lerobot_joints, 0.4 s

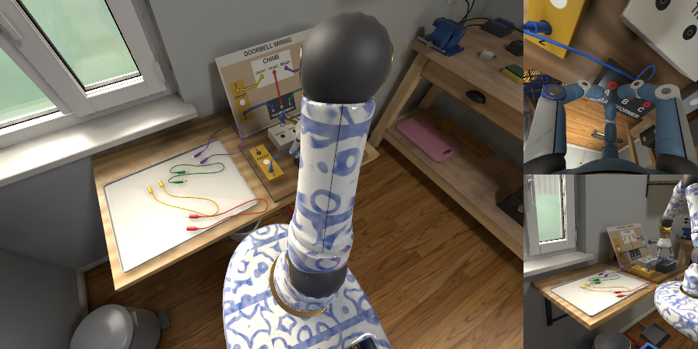R joints 12 19 -17 118 6 43 46, 409 -183 935, 0 -3 -100, 21 -98 3, 21, tips 0 -18 133, 16 9 133, -16 9 132. Torso joints 528. Base. Camera 6 126 1540, 51 -19 -84, -35 -94 0
{"j1.pos": 12.2, "j2.pos": 19.2, "j3.pos": -16.7, "j4.pos": 118.2, "j5.pos": 5.6, "j6.pos": 42.6, "j7.pos": 45.8, "grip.pos": 15, "thumb_x.pos": 0.0, "thumb_y.pos": -18.4, "thumb_z.pos": 132.7, "index_x.pos": 16.1, "index_y.pos": 9.2, "index_z.pos": 132.8, "middle_x.pos": -15.9, "middle_y.pos": 9.0, "middle_z.pos": 132.5, "t1.pos": 528.4, "forward.pos": 0.0, "left.pos": 0.0, "turn_left.pos": 0.0}

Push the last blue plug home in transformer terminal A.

{"j1.pos": 12.0, "j2.pos": 16.0, "j3.pos": -17.2, "j4.pos": 117.2, "j5.pos": 4.7, "j6.pos": 46.4, "j7.pos": 45.7, "grip.pos": 15, "thumb_x.pos": 0.0, "thumb_y.pos": -18.7, "thumb_z.pos": 132.8, "index_x.pos": 16.3, "index_y.pos": 9.5, "index_z.pos": 133.0, "middle_x.pos": -16.2, "middle_y.pos": 9.0, "middle_z.pos": 133.2, "t1.pos": 528.4, "forward.pos": 0.0, "left.pos": 0.0, "turn_left.pos": 0.0}
